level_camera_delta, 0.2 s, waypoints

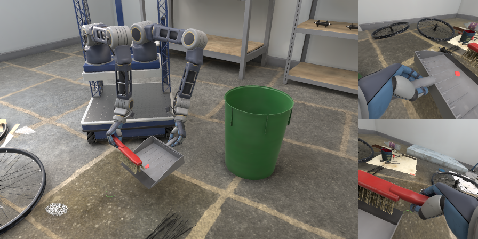R -317 766 1090, 29 87 -41, -83 1 -56, 0, tips 13 34 102, 18 44 104, 4 39 102, -10 37 100. L -58 786 1133, -63 71 -32, -64 -24 73, 11, tips 12 -28 104, 17 -56 105, 3 -46 106, -10 -47 102. Camera 1026, -1 50 87, 100 2 0

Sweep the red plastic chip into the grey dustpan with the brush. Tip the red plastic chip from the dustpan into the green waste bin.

R460500495499511498500t504520491i498482491m500500500r500500500 L510453511499500501489t504473488i500520492m500507496r500500500
